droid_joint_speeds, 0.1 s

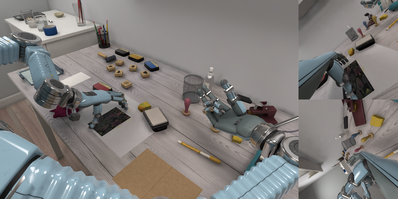R joints 30 57 14 58 135 -90 78, 566 -371 963, 7 72 69, 52 56 -64, 108, tips 16 23 126, 26 155 127, 7 155 127, -9 63 72, -20 61 63. L joints 83 37 -88 132 21 -96 105, 460 -36 772, 0 1 -100, -99 16 0, 108, tips 16 -12 120, 25 -166 121, 6 -166 121, -11 -167 116, -28 -163 95. Torso joints 265. Camera 99 -498 1268, 64 48 -60, 58 -81 -3

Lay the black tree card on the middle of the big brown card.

[0.00, 0.00, 0.00, 0.00, 0.00, 0.00, 0.00, 0.00, 0.000, 0.000, 0.000, 0.000, 0.000, 0.000, 0.000, 0.000, 0.000, 0.000, 0.000, 0.000, 0.000, 0.000, 0.000, -0.06, 0.01, -0.05, -0.04, -0.09, 0.06, -0.01, 0.00, 0.000, 0.000, 0.000, 0.000, 0.000, 0.000, 0.000, 0.000, 0.000, 0.000, 0.000, 0.000, 0.000, 0.000, 0.000, 0.000]
